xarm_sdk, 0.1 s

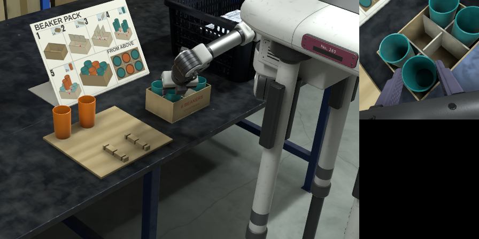R 645 -21 881, 55 -33 -77, -52 -86 0, 53. Camera -577 1232 1842, 59 -62 -52, -70 -71 6
arm.set_servo_cartesian([644.6, -21.0, 881.5, -179.8, -39.5, -31.2])
arm.set_gripper_position(407)

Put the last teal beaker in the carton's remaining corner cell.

arm.set_servo_cartesian([645.3, -20.4, 879.5, -179.8, -39.5, -31.1])
arm.set_gripper_position(485)
